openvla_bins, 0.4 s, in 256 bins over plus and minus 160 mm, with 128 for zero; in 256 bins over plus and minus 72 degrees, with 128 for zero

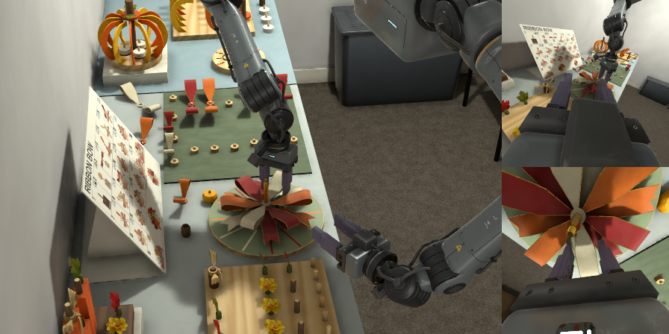R 61 47 1929, 1 80 60, -91 -24 35, 46. L 155 122 1554, -62 -46 63, 78 -38 50, 49. Base. Camera 1255, -2 -80 -60

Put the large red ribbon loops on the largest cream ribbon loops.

118 99 128 128 132 131 125 128 128 128 128 128 128 133 128 128 128
